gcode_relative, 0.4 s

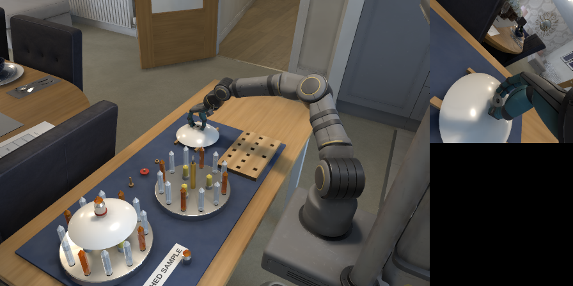R 607 -212 882, 0 0 -100, 99 -11 0, 32, tips 12 17 105, 20 62 105, 6 61 106. Base. Camera 49 745 1607, 36 -72 -59, -88 -47 4

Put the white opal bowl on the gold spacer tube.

G91 G1 X0.0 Y0.0 Z0.0 A0.0 B0.0 C0.0 S19.9
M100 (thumb) 0.2 -0.6 -0.9
M100 (index) 0.0 -5.6 0.0
M100 (middle) 0.0 -5.9 0.0
